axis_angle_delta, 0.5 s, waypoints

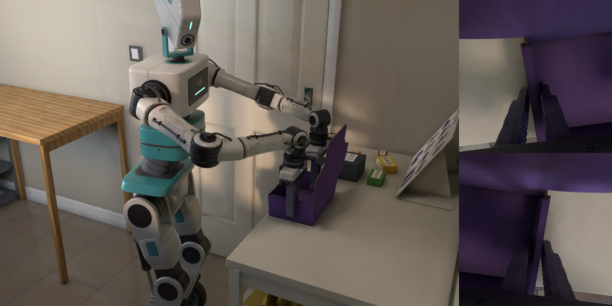R 533 -191 878, 0 0 -100, -18 -98 0, 18. L 577 41 868, 0 0 -100, -18 -98 0, 19. Base. Camera 758 -1633 1694, -27 88 -39, 96 29 0

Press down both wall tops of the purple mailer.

right position: 0.0 0.0 3.0; rotation: 0.05 0.97 -0.24 0.5; gripper: 1.8
left position: 0.0 0.0 3.5; rotation: -0.23 0.15 0.96 0.4; gripper: 1.8
base: 0.0 0.0 0.0
